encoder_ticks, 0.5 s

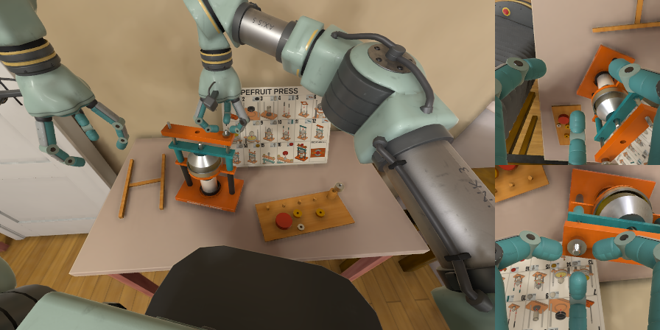R joints 104 -16 -82 53 -127 130 137, 488 154 298, -3 -3 -100, 40 92 -4, 32, tips 0 -24 132, 21 12 132, -21 13 132. L joints 121 73 -87 121 -123 146 46, 333 372 338, 0 0 -100, 64 77 0, 68, tips 0 42 147, 37 -21 147, -37 -21 147. Torso joints 325. Base. Camera 104 19 600, 67 13 -73, 20 -98 0
3234,1868,1114,2650,601,3526,3612,32,0,-24,132,21,12,132,-21,13,132,3425,2878,1053,3429,652,3706,2569,68,0,42,147,37,-21,147,-37,-21,147,325,0,0,2048

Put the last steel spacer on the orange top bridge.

3252,1863,1111,2630,609,3537,3593,35,0,-26,134,23,13,134,-23,14,134,3424,2878,1053,3429,652,3705,2569,68,0,42,147,36,-21,146,-36,-20,147,325,0,0,2048
